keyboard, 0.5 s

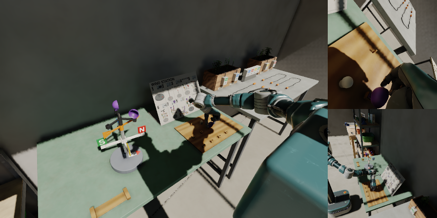R 318 639 779, 13 97 -20, 82 1 57, 29, tips 15 16 125, 15 76 126, 6 44 74, -10 40 66, -22 39 59. Base. Camera 683, 1 56 83, 100 -2 0

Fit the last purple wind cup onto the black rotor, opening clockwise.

> x19 thumb 0 6 -1 index 0 -8 -1 ring 0 0 -1 little 1 0 -1
